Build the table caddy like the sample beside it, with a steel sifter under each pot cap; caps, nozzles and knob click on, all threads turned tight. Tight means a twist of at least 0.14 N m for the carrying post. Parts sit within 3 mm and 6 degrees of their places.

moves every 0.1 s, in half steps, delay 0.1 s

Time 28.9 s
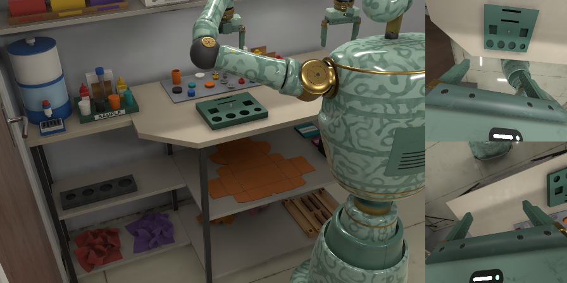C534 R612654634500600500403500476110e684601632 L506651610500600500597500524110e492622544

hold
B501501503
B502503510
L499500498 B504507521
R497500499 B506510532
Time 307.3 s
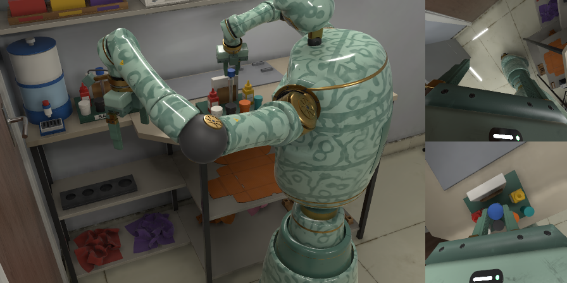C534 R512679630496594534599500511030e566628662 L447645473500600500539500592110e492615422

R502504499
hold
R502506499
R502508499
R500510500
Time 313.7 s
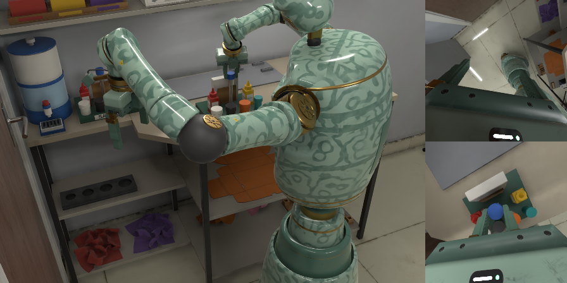C534 R512682630496594534599501511030e566631662 L447645473500600500539500592110e492615422

R502500499499500498500
R502496499499500498532
R502480499500500500500
R502460492
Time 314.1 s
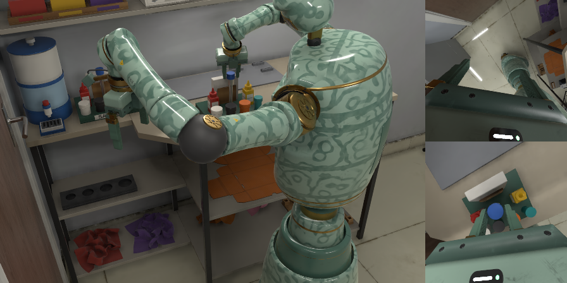C534 R512682630496594534599500511040e566630662 L447645473500600500539500592110e492615422

R504442465503498501500
R509438434507496500500
R512446413510496501500
R515458409510496501500
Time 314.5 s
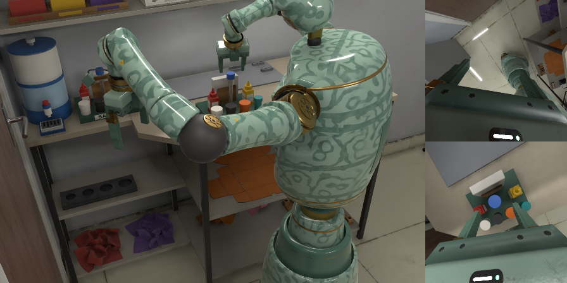C534 R513671623495593536599500513070e562620659 L447645473500600500539500592110e492615422

R514470423507496500500
R510480444506496501500
R506492471
R503498489
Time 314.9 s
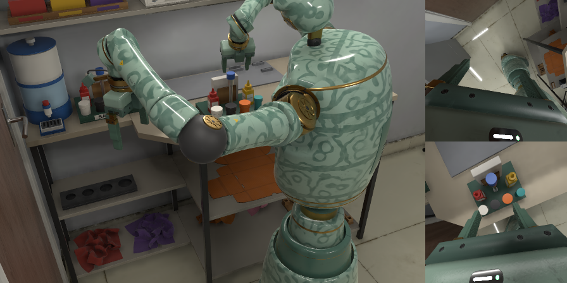C534 R516664607493591542599500516070e552607649 L447645473500600500539500592110e492615422

hold
hold
hold
hold
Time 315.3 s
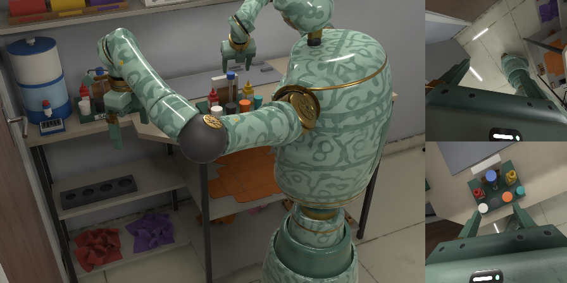C534 R516664606493591542599500516070e551606648 L447645473500600500539500592110e492615422

hold
hold
hold
hold
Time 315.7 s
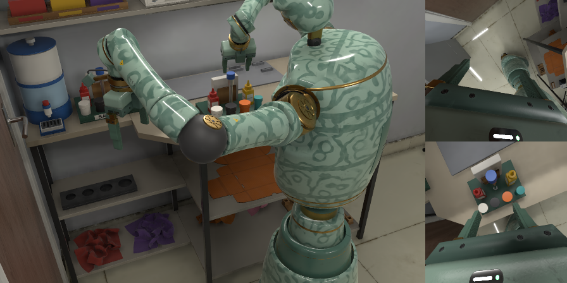C534 R516664606493591542599500516070e551606648 L447645473500600500539500592110e492615422

hold
hold
hold
hold
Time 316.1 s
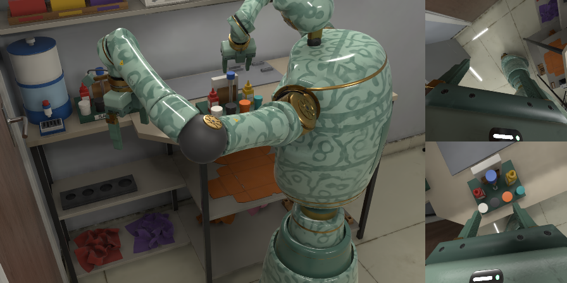C534 R516664606493591542599500516070e551606648 L447645473500600500539500592110e492615422

done
